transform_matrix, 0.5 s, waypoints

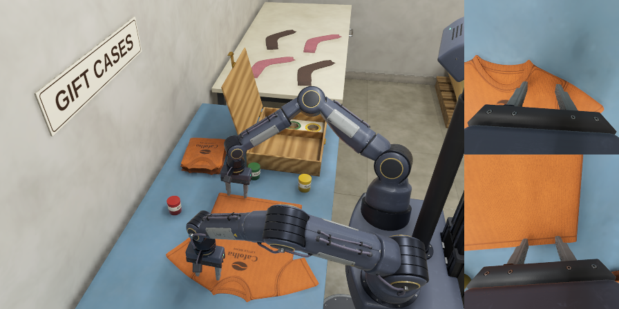R 596 -196 33, 0 0 -100, 100 -1 0, 56. L 598 186 34, 0 0 -100, 100 0 0, 57. Base. Camera 280 912 1113, 22 -76 -61, -97 -25 -5
right matrix: 0.012 1.000 -0.003 0.596 1.000 -0.012 -0.002 -0.196 -0.002 -0.003 -1.000 0.033; gripper: 0.056
left matrix: 0.004 1.000 0.003 0.598 1.000 -0.004 0.000 0.186 0.000 0.003 -1.000 0.034; gripper: 0.057
base: 0.000 0.000 0.000

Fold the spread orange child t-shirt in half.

right matrix: 0.012 1.000 0.003 0.600 1.000 -0.012 0.001 -0.197 0.001 0.003 -1.000 0.016
left matrix: 0.001 1.000 0.004 0.601 1.000 -0.001 0.001 0.187 0.001 0.004 -1.000 0.017
